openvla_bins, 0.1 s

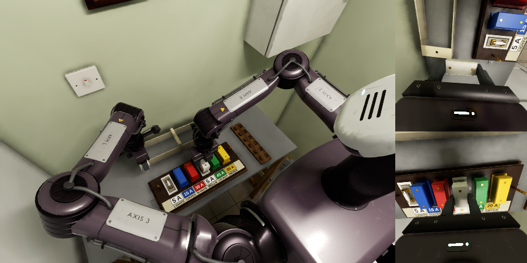R 20 125 873, -2 57 82, 86 -41 31, 31. L -222 114 831, -2 57 82, 51 71 -48, 71. Base. Camera 1734, 2 -57 -82

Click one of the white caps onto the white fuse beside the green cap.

128 130 130 128 128 128 49 128 128 128 128 128 128 142 128 128 128
